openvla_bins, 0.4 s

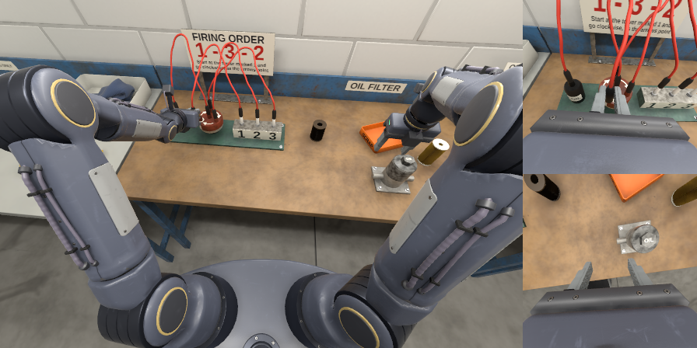R 378 -76 639, 3 42 91, 99 14 -9, 66. L -241 -222 780, 13 -45 88, 99 13 -9, 14. Base. Head 0 56. Camera 699, 0 -55 -83

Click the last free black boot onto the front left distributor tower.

128 128 128 128 128 128 152 129 108 155 140 122 118 0 128 128 128 128 128
